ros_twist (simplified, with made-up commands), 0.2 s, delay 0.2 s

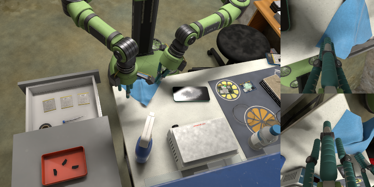R 562 -271 306, 3 0 -100, -100 0 -3, 40. L 526 -124 276, 21 -43 -88, 37 -80 48, 2. Camera 1010 -369 1051, -48 17 -86, 25 97 5

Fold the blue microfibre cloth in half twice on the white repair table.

right_twist: {linear: {x: -0.007, y: -0.004, z: -0.072}, angular: {x: 0.00, y: 0.00, z: 0.00}}
right_gripper: {position: 0.040}
left_twist: {linear: {x: 0.000, y: -0.001, z: 0.000}, angular: {x: 0.00, y: 0.00, z: 0.00}}
left_gripper: {position: 0.000}
